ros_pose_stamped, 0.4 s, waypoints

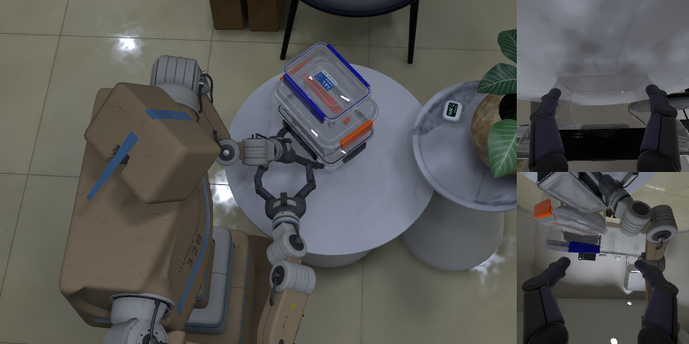R 268 201 333, -10 94 -34, -99 -13 -7, 99, tips 0 -58 146, 0 57 147. L 297 408 48, 49 45 -75, -67 74 0, 126, tips 0 75 146, 0 -74 146. Camera 368 -532 1945, -9 41 -91, 99 8 -6
right_pose: {position: {x: 0.2677, y: 0.2008, z: 0.3335}, orientation: {x: -0.627, y: 0.525, z: 0.413, w: 0.402}}
right_gripper: {position: 0.0992}
right_thumb: {thumb_x: 0.0000, thumb_y: -0.0584, thumb_z: 0.1459}
right_index: {index_x: 0.0000, index_y: 0.0574, index_z: 0.1465}
left_pose: {position: {x: 0.2972, y: 0.4083, z: 0.0481}, orientation: {x: -0.338, y: 0.871, z: 0.128, w: 0.333}}
left_gripper: {position: 0.1261}
left_thumb: {thumb_x: 0.0000, thumb_y: 0.0747, thumb_z: 0.1459}
left_index: {index_x: 0.0000, index_y: -0.0739, index_z: 0.1464}

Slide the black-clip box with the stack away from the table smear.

right_pose: {position: {x: 0.2677, y: 0.2009, z: 0.3335}, orientation: {x: -0.627, y: 0.524, z: 0.413, w: 0.402}}
right_gripper: {position: 0.0997}
right_thumb: {thumb_x: 0.0000, thumb_y: -0.0592, thumb_z: 0.1459}
right_index: {index_x: 0.0000, index_y: 0.0578, index_z: 0.1464}
left_pose: {position: {x: 0.3384, y: 0.4387, z: 0.0480}, orientation: {x: -0.410, y: 0.839, z: 0.160, w: 0.320}}
left_thumb: {thumb_x: 0.0000, thumb_y: 0.0745, thumb_z: 0.1460}
left_index: {index_x: 0.0000, index_y: -0.0731, index_z: 0.1468}
